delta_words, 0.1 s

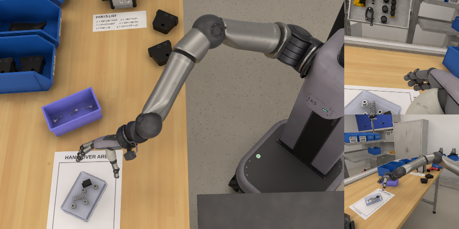R -254 1147 411, -32 76 -57, -91 -7 41, 81, tips 13 -17 100, 18 96 100, 3 96 102, -11 96 99. Camera 1278, -4 90 44, 100 5 0

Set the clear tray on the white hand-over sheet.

R right 1 away 1 tipaway 0t500500499i500500500m500500500r500500500
